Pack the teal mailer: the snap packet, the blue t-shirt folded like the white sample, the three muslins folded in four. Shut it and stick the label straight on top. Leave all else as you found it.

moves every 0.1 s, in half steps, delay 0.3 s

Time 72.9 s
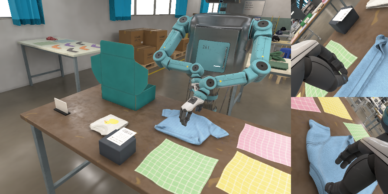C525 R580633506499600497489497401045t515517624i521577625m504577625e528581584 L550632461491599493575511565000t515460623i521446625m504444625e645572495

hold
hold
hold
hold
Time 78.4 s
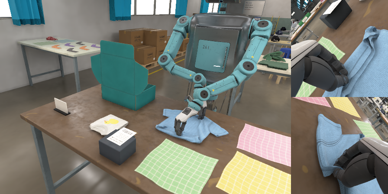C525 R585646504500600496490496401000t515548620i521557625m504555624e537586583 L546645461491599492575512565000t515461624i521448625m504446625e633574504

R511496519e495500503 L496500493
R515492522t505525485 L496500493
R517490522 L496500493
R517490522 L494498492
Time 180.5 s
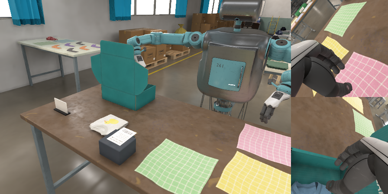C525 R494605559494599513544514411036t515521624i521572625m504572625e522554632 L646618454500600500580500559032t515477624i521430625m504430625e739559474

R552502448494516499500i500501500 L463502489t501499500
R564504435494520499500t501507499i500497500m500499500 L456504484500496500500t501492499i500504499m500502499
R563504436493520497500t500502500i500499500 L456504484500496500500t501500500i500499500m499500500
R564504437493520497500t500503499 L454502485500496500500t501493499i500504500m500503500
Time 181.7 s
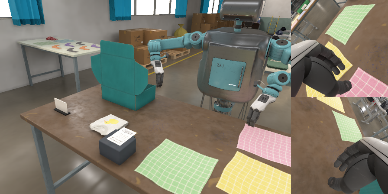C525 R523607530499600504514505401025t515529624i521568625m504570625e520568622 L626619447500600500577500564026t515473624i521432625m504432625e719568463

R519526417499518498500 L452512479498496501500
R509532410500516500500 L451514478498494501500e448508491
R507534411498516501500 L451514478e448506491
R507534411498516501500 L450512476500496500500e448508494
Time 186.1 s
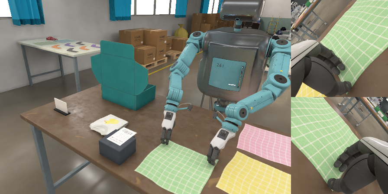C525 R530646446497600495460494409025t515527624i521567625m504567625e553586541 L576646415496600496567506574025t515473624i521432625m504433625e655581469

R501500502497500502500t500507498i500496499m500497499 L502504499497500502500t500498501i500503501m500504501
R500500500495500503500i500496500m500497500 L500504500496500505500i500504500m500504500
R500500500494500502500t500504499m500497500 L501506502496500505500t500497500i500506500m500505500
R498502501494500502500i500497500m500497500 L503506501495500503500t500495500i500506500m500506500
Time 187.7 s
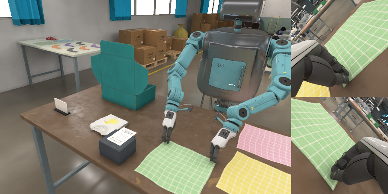C525 R530646446494599485460484410000t515542625i521553626m504551626e551592547 L576646415489599489566516573000t515459625i522450625m504452626e661583468

Rt502518493i498488495m500495496 Lt502479493
R500502500500500500500t502519493i498488495m500494497
hold
Ri499487495m501496498
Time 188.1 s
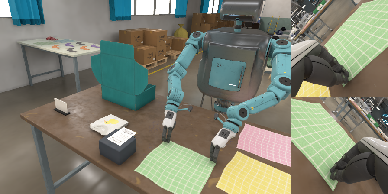C525 R530646446494599485460484410000t515542625i522550625m504548625e551592547 L576646415489599489566515573000t514459625i522453624m504453625e661583467

hold
hold
hold
hold
hold
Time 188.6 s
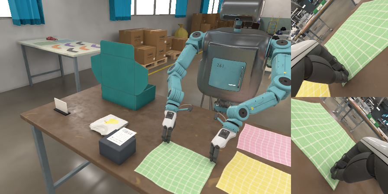C525 R530646446494599485460484410000t514544625i522550626m504548625e551592547 L576646415489599489566515573000t514457625i522450625m504453625e661583467

hold
hold
hold
L500500500
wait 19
R502502503503500498500 L503502505502500499500
R506502508505500497500 L507502510505500497500
R508502512508500497500 L509502513504500495500
R508504512508500497500 L509502513504500495500
R510504515 L513502520
R513504523 L517502525i498514494
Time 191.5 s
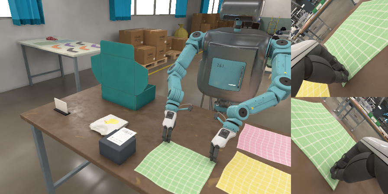C525 R530646447495599487460486409000t514544625i522550625m504548625e550592547 L576646416490599490566514574000t514456625i522450625m504453625e662583467

R516502528 L519502531
R516502528 L519502531
R515504526 L517502529
R514504524 L519502528
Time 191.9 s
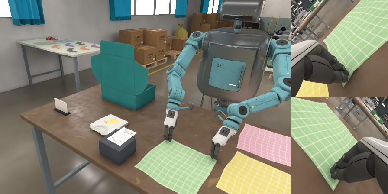C525 R533646450496599490460489409000t514544625i522550625m504548625e549594550 L579646420493599492567511574000t514456625i522450626m504453626e666584466

R514502524 L519502531
R514502524 L519502528
R508502516 L511502517
L503502505
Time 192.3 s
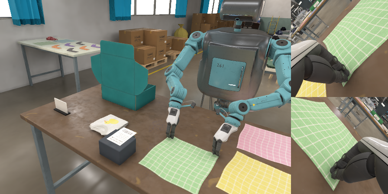C525 R536646456496599490460489409000t514544625i522550625m504548625e547598556 L583646427492599492567511574000t514456625i523451625m504453626e673586465

hold
R500502500
hold
hold
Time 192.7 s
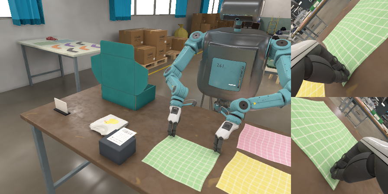C525 R538646459496599490460489409000t514544625i522550625m504548625e546600559 L585646431493599492566511574000t514456625i523451625m504453626e676587465

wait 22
R510502522 L510502522e515498497
R521504541 L522502543500502500500
R526504553 L529502553
R526504553500498500500 L529502553502502499500
R526504553 L528502551502502499500
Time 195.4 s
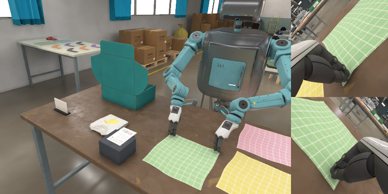C525 R539646462496599490460489409000t514544625i522550625m504548625e546601561 L587646434492599492567511574000t514456625i523451625m504453626e677587464

R526504553502498499500e487512545 L528502551500502500500
R526504553502498499500 L528502551500504500500
R528504551 L529502550
R528504551500498500500 L528502551e527504504
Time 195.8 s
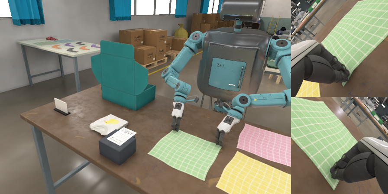C525 R545646473496599489461489409000t514544624i522550625m504548625e544606571 L592646445492599492568511573000t514455625i523451625m504453626e685589465

R528504551 L529502553500502500500
R526504553502498499500 L528502551500504500500
R527504554 L528502551
R527504554502498499500 L528504551502502499500
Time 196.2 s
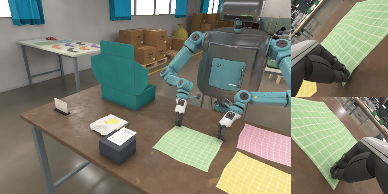C525 R550646484496599489462488408000t514544624i522550625m504548625e542608581 L598646456492599492569511571000t514455625i523451625m504453626e691591466

R528504551 L528504551502502499500
R526504553501498502500 L527502554e514508507
R528504551 L527502554499504498500
R526504553502498499500e496496541 L528504551
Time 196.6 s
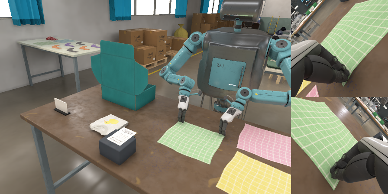C525 R556646495497599489463489408000t514545624i522550625m504548625e542609590 L604646467492599493571511570000t514455625i523451625m504453626e696593468

R527504554502498499500e495494542 L528504551
R526504553 L528504551502502499500
R528504551500498500500 L528504551502504499500
R528504551 L528504551
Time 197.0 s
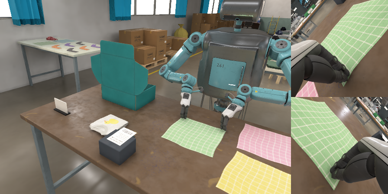C525 R561646505496599490464489407000t514545624i522550625m504548625e542610599 L610646478492599492572511568000t514455625i523451625m504453626e699595470

R526504550502498499500 L526502550500502500500
R517504532 L517502532
R506504513 L505504511
hold
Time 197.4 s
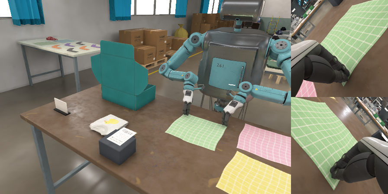C525 R567646516496599489466489407000t514545624i522550625m504548625e542609608 L616646489492599493573511567000t514455625i523451625m504453626e702598473

hold
hold
hold
hold
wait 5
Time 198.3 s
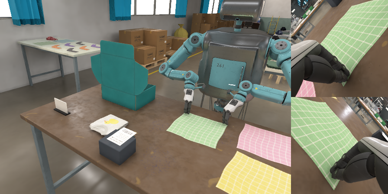C525 R568646519497599490466489407000t514545624i522550625m504548625e543609611 L617646492492599493574511567000t514455625i523451625m504453626e703599474

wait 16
R500486500 L496486498e493490490
R501472497500498500500i498488495 L495472496500502500500t502484494i496512495e490486485
R499476496500494500500t502504498i499499499m500505500 L494474494500506500500t501495498i498502499m500496500
R501490494503490501500t501482501i501517502m499523502 L494490494501510497500t501517501i500484502m499477503
R501496494503488501500t501467500i500532501m499532501 L492498496501512497500t501532500i502468500m499467500
R501500494502488499500i500527500m500525500 L495500496502512499500t502528500i502467500m500469500
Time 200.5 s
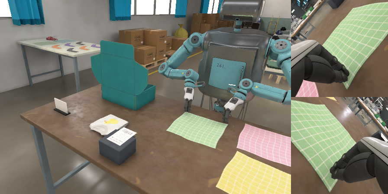C525 R568643519497599490467489406000t514545624i523549625m504548625e542608610 L617643491492599493574511566000t514456625i522450626m504453626e702598472

R501500494502488499500t500478499i498520498m501517498 L495500496502512499500t500522498i499479498m501483498
R501500494503488501500m501508499 L495500496501512497500i498490498m501492499
R502500496503488501500 L493500497501512497500t500506499
R501500497502488499500 L493500497503512498500
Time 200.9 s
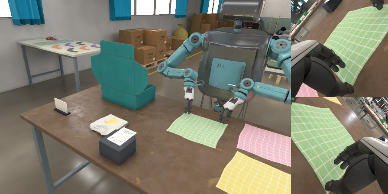C525 R569642518498600491475491404047t515516625i523578627m503578626e539607609 L616642490493600494580509560047t515483626i523422627m503420626e702595471

R499500496502488499500i500501500 L495498496502512499500
R501500494504488499500 L495498496502512499500
R502500496504488499500 L495500496501512497500
R501498494502488499500 L495500496501512497500
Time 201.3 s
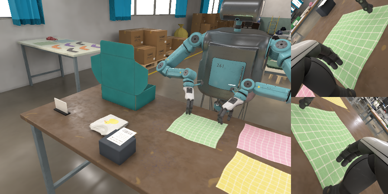C525 R569642517498600493484493402060t515509624i521584625m504584625e537605608 L614642490494600496585507552060t515491624i521416625m504415626e703593469

R499500496502488499500 L493500497502512499500
R501500494503488501500 L493500497503512498500
R502500496503488501500 L495500496501512497500
R502498496502488499500 L495500496501512497500
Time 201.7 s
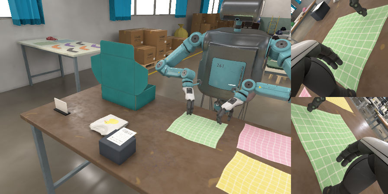C525 R569642516499600495493495400060t515509624i521584625m504584625e535603606 L613642489495600497589505544060t515491624i521416625m504415626e703591467

R501500497503488498500 L495500496502512499500
R499500496504488499500 L493498497502512499500
R501500494503488501500 L495500496501512497500
R502502496502488499500 L495502496501512497500
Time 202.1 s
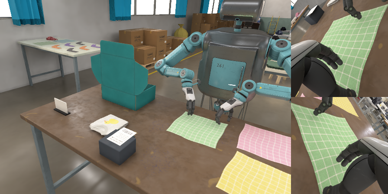C525 R570642515500600497502497400060t515509624i521584625m504584625e534602605 L612642488497600499593503536060t515491624i521416625m504415626e702589466

R501512497502492499500 L496512498502508499500
R499522498 L500524500
R502522499 L501522502
R500514500 L501514502
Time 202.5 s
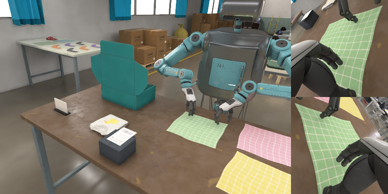C525 R570642514500600499510499401060t515509624i521584625m504584625e532600603 L611642488498600499596502528060t515491624i521416625m504415626e702586465

R500508500 L500508500
R500508500 L500508500e496498498
hold
hold
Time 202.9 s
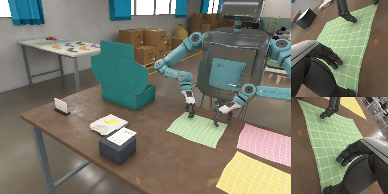C525 R570646514500600499511499401060t515509624i521584625m504584625e533601603 L611646488498600500596502528060t515491624i521416625m504415626e702588465

R501504502498500501500
R501504502496500501500t500503500i500498500m500498500 L500504500t500497500i500502500m500502500
Rt500507500i500496500 Lt501492500i500504500
R498506501t501513500i500492500m500496500 Lt501486499i500507499m500504499
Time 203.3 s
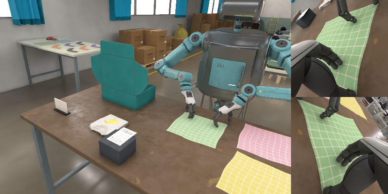C525 R570646514500600499511499401060t515509624i521584625m504584625e533601603 L611646488499600500596501528060t515491624i521416625m504415626e702587465

Rt502518498i500490499m500495499 Lt501482498i500510499m500506499
Rt501500500i500502500m500501500 Lt501487499i500507499
Rt500497500i500504500m500500501 Lt500507501i500497501m500500501
Rt500492501m500501501 Lt500513502i500494501
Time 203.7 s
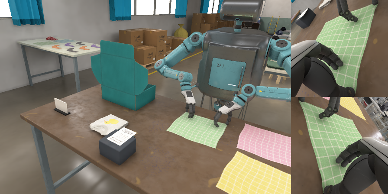C525 R570646514500600498511498401052t515513624i521579625m504581625e533601604 L611646488499600500596501528048t515483624i521421625m504418625e701587465

Rt500493501i500501500m500499500 Lt499516501
Rt500493501 Lt500512501
Rt500493500 Lt500509500
R500500500t500494500 L500500500
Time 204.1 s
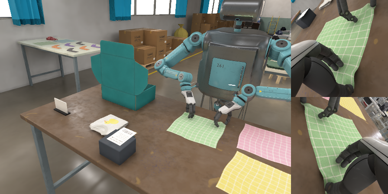C525 R570646514500600497511497401049t515517624i521580625m504581626e533601604 L611646488498600500596502528047t515483624i521421625m504420626e701587465

Rt500494500
Lt500501500
Rt500501500 Lt500496500
Rt500502500 Lt500495500
